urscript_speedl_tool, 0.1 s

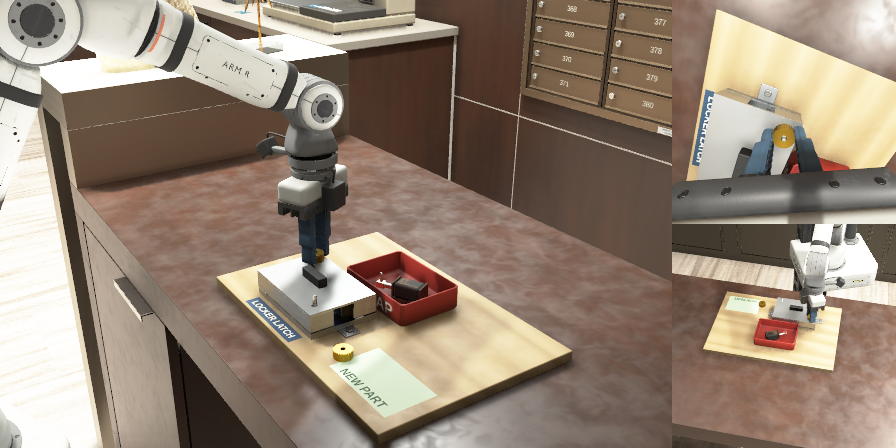R -39 492 1014, 0 100 0, 55 1 84, 23. Camera 560, -1 40 91, 100 2 0

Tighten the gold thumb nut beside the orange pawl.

speedl(in_tool([0.000, 0.000, 0.000, 0.00, 0.01, 2.20]), a=5)
rq_move(255)
